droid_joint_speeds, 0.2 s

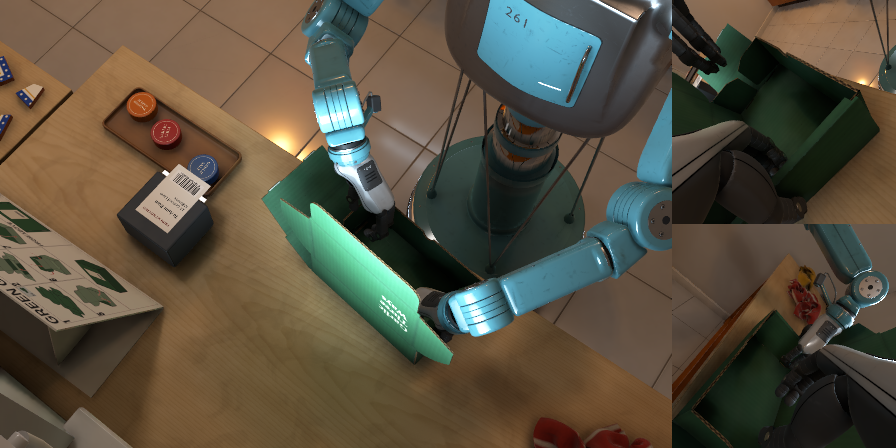R joints 47 18 -35 98 51 -86 -33, 507 -75 126, 17 -10 -98, 27 96 -6, 36, tips 15 21 124, 21 72 125, 4 72 125. L joints 65 15 -58 53 74 -72 -73, 580 115 35, 19 18 -96, 9 97 20, 28, tips 15 -27 124, 21 -71 125, 4 -70 125. Torso joints 364. Base. Camera 992 265 1382, -32 -27 -91, -60 80 -2

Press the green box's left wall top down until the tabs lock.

[0.03, -0.28, 0.04, 0.00, 0.15, -0.31, 0.62, 0.62, 0.000, 0.000, 0.000, 0.000, 0.000, 0.000, 0.000, 0.000, 0.000, 0.00, 0.00, 0.00, -0.01, 0.00, 0.00, -0.01, 0.89, 0.001, -0.016, -0.005, 0.000, 0.016, -0.004, 0.000, 0.006, -0.004, 0.000, 0.000, 0.000, 0.00]
